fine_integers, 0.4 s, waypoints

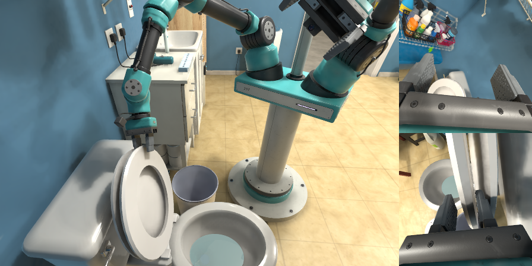R 746 -222 381, 40 46 -79, 56 -81 -19, 33. L 652 189 799, 98 -7 -18, 6 -80 60, 94. Camera 1040 284 868, -60 -52 -61, -64 77 -2
74620,-22221,38059,-25788,-7148,-7545,3299,65245,18863,79884,20288,6121,16434,9400

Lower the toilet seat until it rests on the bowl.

74774,-22091,37659,-25791,-7141,-7564,2898,65252,18877,79890,20282,6128,16434,9400
